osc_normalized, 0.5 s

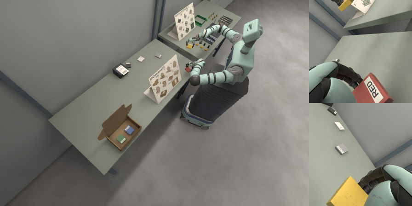R 486 -214 970, 1 0 -100, 100 -2 1, 50, tips 13 3 105, 17 66 105, 4 67 105. L 397 13 873, 0 0 -100, -82 58 0, 50, tips 12 -5 105, 18 -68 106, 4 -68 105. Base. Camera 463 1221 2045, 9 -49 -87, -92 -37 11

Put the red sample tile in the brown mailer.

[-0.001, 0.002, 0.001, 0.000, 0.000, 0.000, 0.11, 0.000, 0.000, 0.000, 0.000, 0.000, 0.000, 0.000, 0.000, 0.000, 0.003, 0.003, 0.000, 0.000, 0.000, 0.000, 0.12, 0.000, 0.000, 0.000, 0.000, 0.000, 0.000, 0.000, 0.000, 0.000, -0.211, 0.666, 0.092]
